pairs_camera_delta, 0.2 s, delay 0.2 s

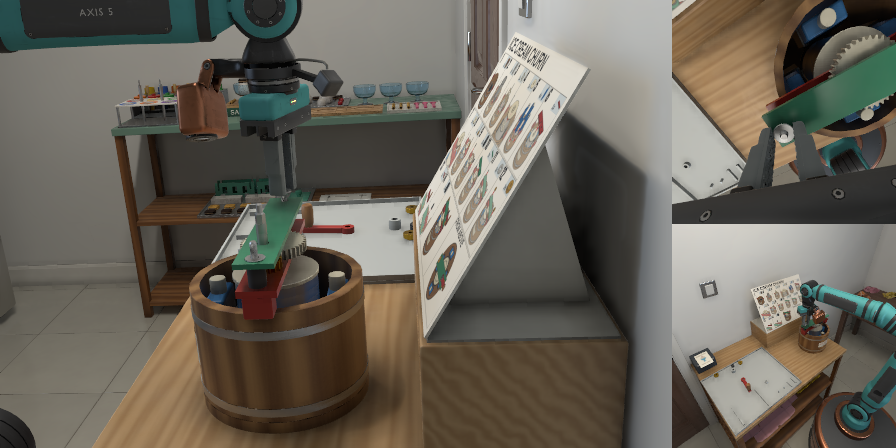R -69 -53 948, 6 94 32, -37 32 -87, 20. Camera 1284, -7 -95 -32

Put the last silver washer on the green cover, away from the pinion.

position x=+1 y=+11 z=+3 grip=-20
